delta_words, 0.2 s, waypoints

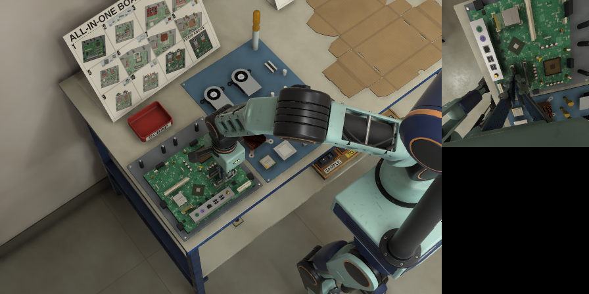R -14 1465 688, 0 100 0, -61 0 79, 2. Base. Camera 1521, -2 88 47, 100 2 0

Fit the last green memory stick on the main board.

R right 1 down 12 tipaway 0 close 2 B500500500
